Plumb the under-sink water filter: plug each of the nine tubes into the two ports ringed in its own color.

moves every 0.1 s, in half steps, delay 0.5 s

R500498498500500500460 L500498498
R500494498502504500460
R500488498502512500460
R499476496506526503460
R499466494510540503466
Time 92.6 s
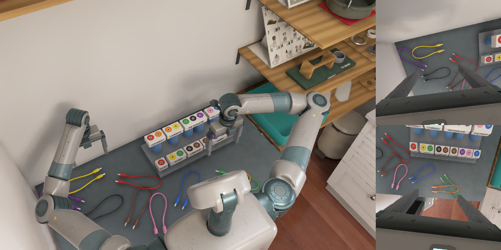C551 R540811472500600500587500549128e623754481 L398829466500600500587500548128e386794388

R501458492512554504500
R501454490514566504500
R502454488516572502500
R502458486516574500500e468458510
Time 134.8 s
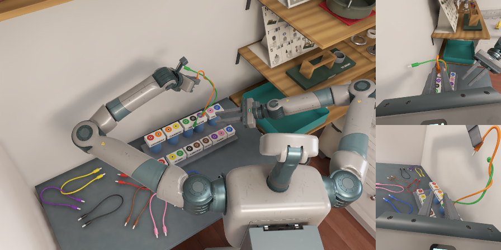C551 R539811510407536512508488599030e683759488 L513771530551562560577500436012e415755439

R584486493473518537500 L533494462500522500500
R581488501478518531500 L533496462500520498500
R574490506482516526500 L533498464500518498500
R557492510487510518500 L528498469500516500500
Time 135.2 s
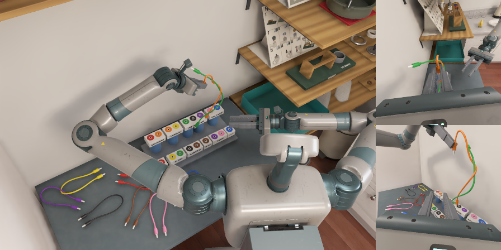C551 R553808505402515514516515598030e702785470 L520769522560562551565500424012e416754440

R539494509492506513500 L524498475500512500500
R520496505497504508500 L517498482
L512498487500504500500
L505496491
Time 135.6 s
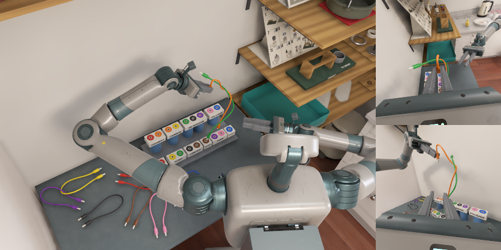C551 R568806504403498524522534591030e711802450 L526769516566562542554500416012e416755441

hold
R500498498 L501498496
hold
hold
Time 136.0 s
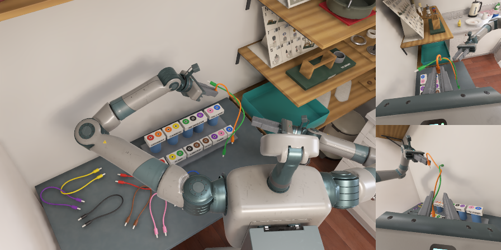C551 R575805506404492528523540589030e713805444 L531769512569562538548500412012e417755442

hold
hold
R498498498 L499498496
hold
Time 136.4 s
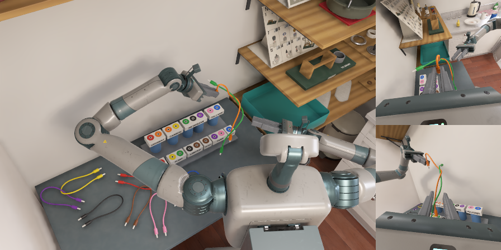C551 R575805506405492529523540589030e713805444 L531769511569562537547500412012e417754443

hold
hold
L500498498
hold
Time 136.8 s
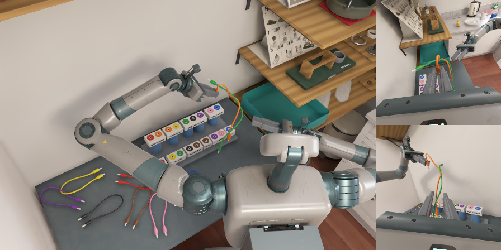C551 R575805506405492529523540589030e713805444 L531769511569562537547500412012e417755443

hold
hold
hold
hold
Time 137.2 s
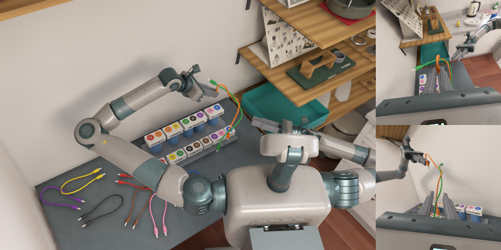C551 R575805506405492529523540589030e713805445 L531769511569562537547500412012e417755442

hold
hold
hold
hold
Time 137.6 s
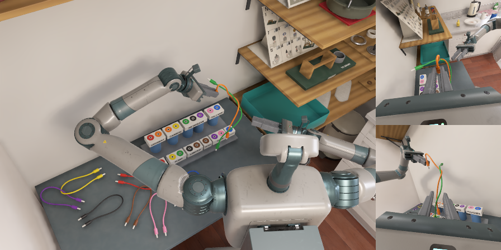C551 R575805506405492529523540589030e713805445 L531769511569562537547500412012e417755442

hold
hold
hold
hold
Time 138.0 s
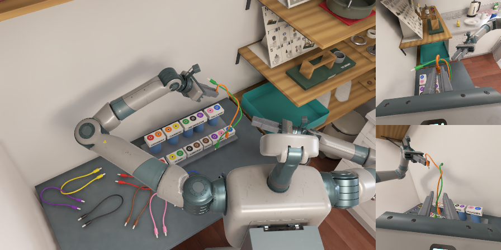C551 R575805506405492529523540589030e713805445 L531769511569562537547500412012e417755442

hold
hold
hold
hold
